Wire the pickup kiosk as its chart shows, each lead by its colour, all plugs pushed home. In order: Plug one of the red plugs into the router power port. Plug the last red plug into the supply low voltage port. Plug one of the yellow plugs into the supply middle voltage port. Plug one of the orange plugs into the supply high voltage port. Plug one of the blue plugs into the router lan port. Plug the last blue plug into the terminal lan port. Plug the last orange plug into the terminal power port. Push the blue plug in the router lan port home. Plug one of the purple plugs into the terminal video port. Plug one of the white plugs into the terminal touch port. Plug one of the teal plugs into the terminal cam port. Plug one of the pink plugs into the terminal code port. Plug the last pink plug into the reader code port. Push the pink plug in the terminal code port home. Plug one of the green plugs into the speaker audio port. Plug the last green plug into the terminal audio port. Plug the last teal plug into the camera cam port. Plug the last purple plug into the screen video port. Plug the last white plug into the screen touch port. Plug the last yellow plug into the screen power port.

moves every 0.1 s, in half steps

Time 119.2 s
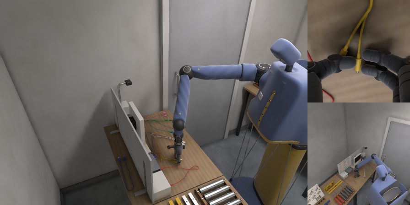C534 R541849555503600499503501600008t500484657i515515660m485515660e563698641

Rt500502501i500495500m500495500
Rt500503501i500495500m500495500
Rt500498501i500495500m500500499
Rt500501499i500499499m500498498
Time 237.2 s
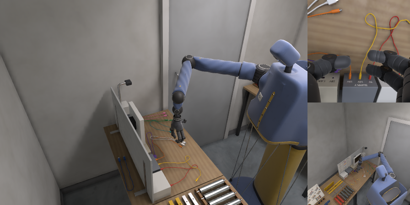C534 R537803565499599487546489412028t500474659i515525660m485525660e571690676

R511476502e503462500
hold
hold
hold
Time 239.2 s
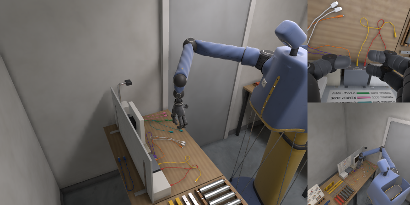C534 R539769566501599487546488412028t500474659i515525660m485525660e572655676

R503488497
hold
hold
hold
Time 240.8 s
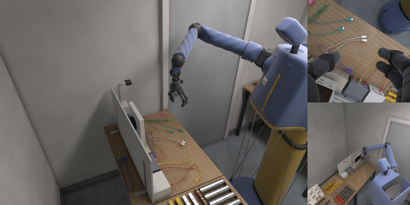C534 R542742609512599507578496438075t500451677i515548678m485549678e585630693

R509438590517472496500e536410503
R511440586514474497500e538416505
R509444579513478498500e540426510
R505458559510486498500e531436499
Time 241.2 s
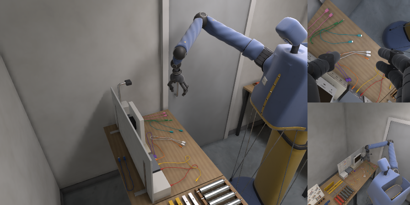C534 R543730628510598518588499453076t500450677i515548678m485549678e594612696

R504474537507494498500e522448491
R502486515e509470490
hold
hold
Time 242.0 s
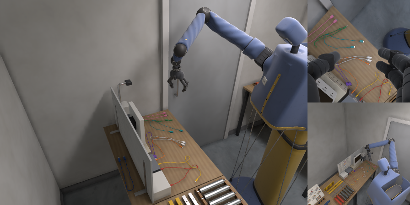C534 R543727633511597522590500456076t500450677i515548678m485549678e597604695

hold
hold
hold
hold
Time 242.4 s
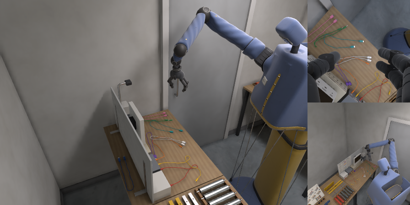C534 R544727633511597522590500456076t500450677i515548678m485549678e597604695

B502497503
B506493508
R501498499 B511488515
R499500499 B516483521
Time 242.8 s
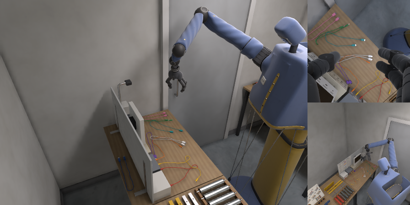C534 R539727631510597522591500459076t500450677i515548678m485549678e592604695

B520478527
B524473533
B529469538
B533466543
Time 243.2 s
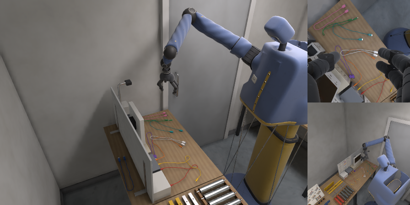C534 R523727624508597523594500467076t500450677i515548678m485549678e569604692

B536463547
B538459551
B541457554
B544455557
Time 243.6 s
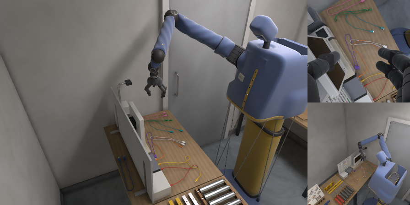C534 R496727607504597524599500483076t500450677i515548678m485549678e535604683

B545453558
B546452560
B547452561
B547452560
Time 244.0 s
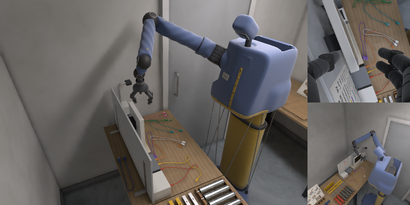C534 R471727584500597524600500501076t500450677i515548678m485549678e496604666

B546453559
B545454558
B543456556
B541458554
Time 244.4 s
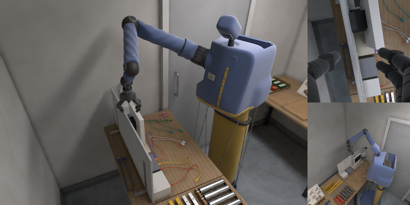C534 R452727559496597524598500518076t500450677i515548678m485549678e462604643

B538460550
B535463546
B531467541
B527471536
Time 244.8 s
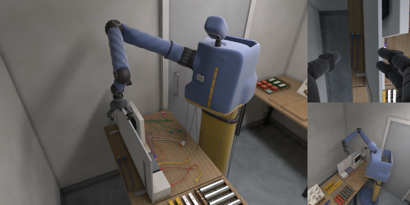C534 R439727537493597523595500531076t500450677i515548678m485549678e438604621

B523475531
B519479526
B515484520
B510490513
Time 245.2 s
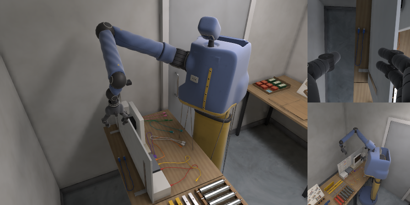C534 R434727525491597522593500537076t500450677i515548678m485549678e425604607

B505495506
hold
hold
hold
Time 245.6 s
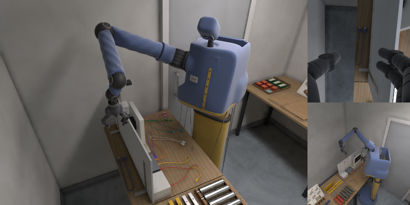C534 R435726524491597522592500538076t500450677i515548678m485549678e423604605

hold
hold
hold
hold
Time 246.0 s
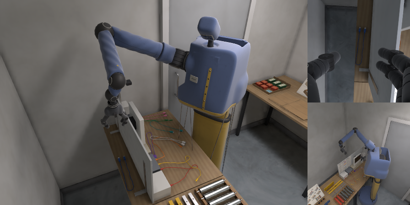C534 R434727524491597522593500538076t500450677i515548678m485549678e423604605

hold
R506500503
R502516507e501498499
R499536513e501496499
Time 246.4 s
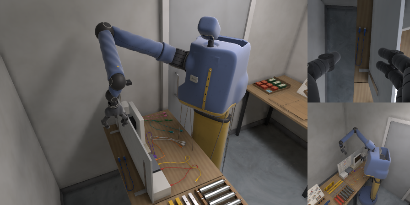C534 R434729524491597522593500538076t500450677i515548678m485549678e424604605

R495566523499500499500e489520506
R493592531497500497500e464562521
R489606536496500496500
R487606537494500497500
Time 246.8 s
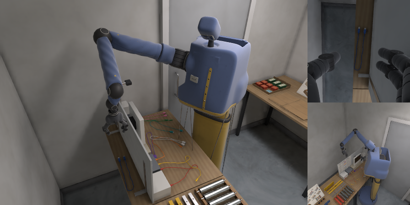C534 R431750531493598521593499538076t500450677i515548678m485549678e418613607

R490606537494500497500
R493606537494500497500e469572528
R494606536493500496500e474568525
R493604534493498496500
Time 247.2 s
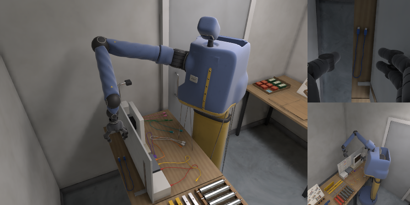C534 R429774539496598517592497538076t500450677i515548678m485549678e412628612

R489604536493498496500
R487606537493500496500
R490608537e481572523
R490608537494500497500e487566518
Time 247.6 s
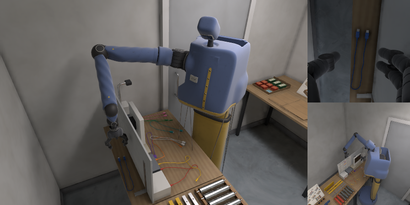C534 R426798546498599514592496538076t500450677i515548678m485549678e408643617

R490606534493500496500e488566522
R490604534
R490596534494500497500
R491586530
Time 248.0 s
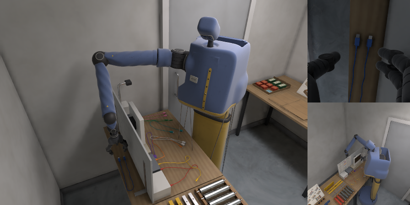C534 R423820554501599511592495538076t500450677i515548678m485549678e406656620

R494564521e494556521
R496538513497500500500e495552526
R502514507e498532523
R503502503
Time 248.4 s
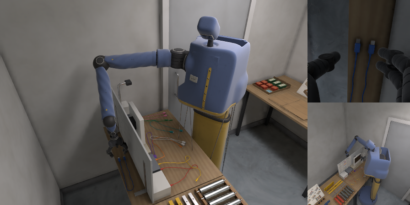C534 R423828556502599510592495539076t500450677i515548678m485549678e405666624

hold
hold
hold
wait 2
R501498499
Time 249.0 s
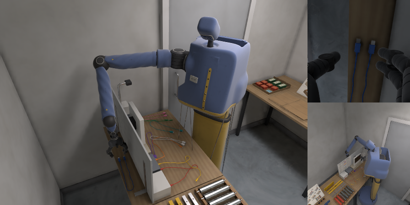C534 R422828556501599510592495539076t500450677i515548678m485549678e405666625

hold
hold
hold
R503506500t500507492i500492491m500492491e500518500
R503518500500502500500t500511486i500488485m500488485
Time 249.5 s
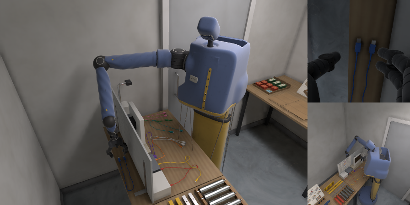C534 R422829556501599510592495539071t500453675i515546676m485546676e405667625

R504536501500504497500t500512483i500487484m500487484e500548508
R504548498500506497500t500510489i500489490m500489490e501570520
R504556501500508497500i500490496m500490496e504584522
R504554501498508496500t500504499i500494499m500494499e507582522
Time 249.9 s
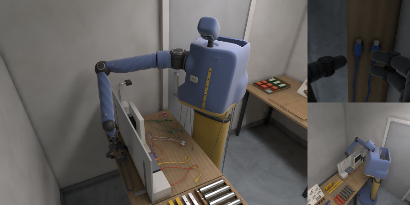C534 R423839556504599511594493535040t500467659i515529660m485530660e405680627

R506550500497506497500t500503500i500495500m500495500e506558511
R504546501499504499500t500505500i500496500m500496500e506540497
R504532498t500507500
R504518498t500505499i500499499m500499499
